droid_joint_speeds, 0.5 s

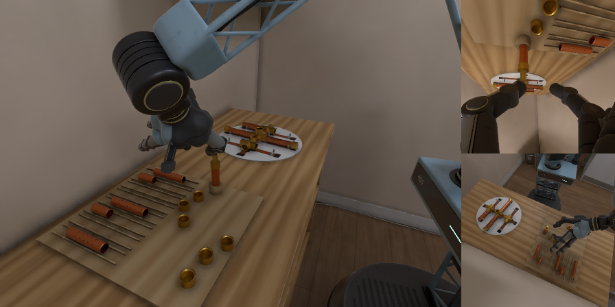R joints -27 34 0 91 -42 76 44, 729 134 167, 10 -68 -73, 100 5 9, 38, tips 0 -32 176, 30 124 157, 0 29 178, -30 125 157. Torso joints 327. Base. Camera 498 631 437, 25 -85 -47, -96 -29 1

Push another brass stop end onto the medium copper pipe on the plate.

[-0.02, 0.14, 0.04, 0.08, -0.11, -0.15, 0.17, 0.75, 0.000, 0.000, 0.000, 0.000, 0.000, 0.000, 0.000, 0.000, 0.000, 0.000, 0.000, 0.000, 0.000, 0.000, 0.000, 0.000]
